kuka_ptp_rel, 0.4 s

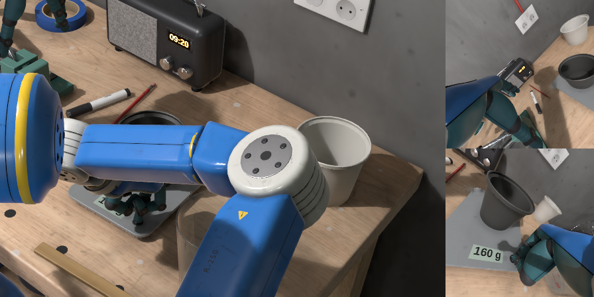R joints 113 14 -88 104 78 -93 133, 423 143 912, 1 0 -100, 94 -34 1, 0, tips 21 44 80, 17 47 124, 6 44 74. L joints 27 76 25 114 80 -109 25, 449 415 1109, 0 0 -100, -100 0 0, 96, tips 15 12 123, 21 -106 124, 4 -106 125. Torso joints 504. Camera -134 -457 1790, 59 47 -66, 67 -74 7

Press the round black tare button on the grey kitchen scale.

R: PTP_REL {A1 2.66, A2 2.77, A3 3.91, A4 0.34, A5 3.34, A6 -2.54, A7 -2.73}
L: PTP_REL {A1 0.00, A2 0.06, A3 0.26, A4 0.36, A5 0.17, A6 -0.21, A7 0.29}
